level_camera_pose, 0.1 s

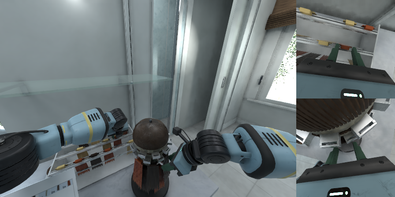R 83 392 295, -48 80 36, 61 0 79, 46. L -193 429 502, -23 87 44, 88 0 47, 39. Base. Camera 597, 0 34 94, 100 0 0
R521598324452580536561500579046 L452607375477587544588500547039 B500500500

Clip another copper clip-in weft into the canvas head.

R521598324452580536561500580034 L451608376
